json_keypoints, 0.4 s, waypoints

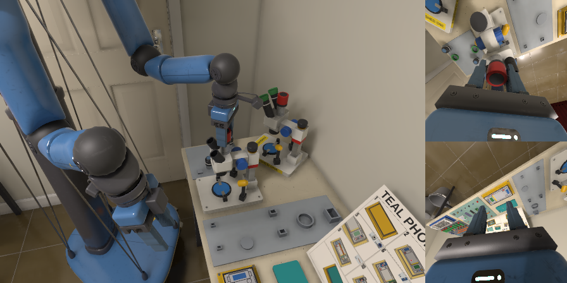R 397 -390 299, 32 0 -95, 0 100 0, 44. L 483 -29 257, 2 1 -100, -25 -97 -2, 44. Base. Camera 543 -684 801, -11 75 -65, 99 14 -1
{"right": {"points": [358.4, -390.0, 413.0, 396.6, -422.4, 299.4, 396.7, -358.4, 299.2]}, "left": {"points": [481.1, -30.1, 376.7, 475.2, -59.4, 256.2, 491.0, 2.3, 257.2]}, "base": [0.0, 0.0, 0.000]}

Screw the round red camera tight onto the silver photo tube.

{"right": {"points": [357.6, -390.2, 413.1, 395.9, -422.6, 299.5, 396.0, -358.6, 299.3]}, "left": {"points": [480.3, -30.3, 377.8, 500.5, -54.6, 257.7, 464.4, -2.0, 257.9]}, "base": [-0.2, 0.0, 0.000]}
